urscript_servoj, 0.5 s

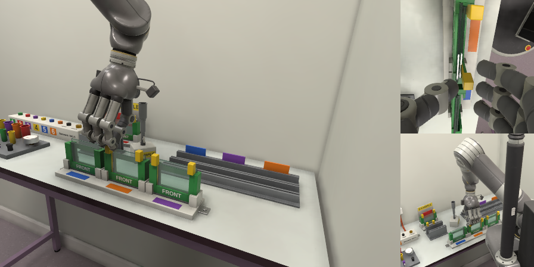R joints -69 41 -58 123 34 66 122, 421 182 133, -18 9 -98, -94 -31 14, 22, tips 0 -24 176, 30 20 178, 0 22 179, -30 21 178. Torso joints 821. Camera 120 -325 328, 76 58 -30, 62 -78 7
servoj([-1.2127, 0.7079, -1.0040, 2.1548, 0.6001, 1.1475, 2.1206])
rq_move(218)
set_thumb([0.000, -0.024, 0.176])
set_index([0.030, 0.020, 0.178])
set_middle([0.000, 0.022, 0.179])
set_ring([-0.030, 0.021, 0.178])
set_torso([0.821])

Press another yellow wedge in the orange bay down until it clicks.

servoj([-1.3704, 0.6394, -1.0447, 2.2444, 0.5156, 0.9882, 2.3650])
set_index([0.030, 0.021, 0.178])
set_ring([-0.030, 0.020, 0.178])
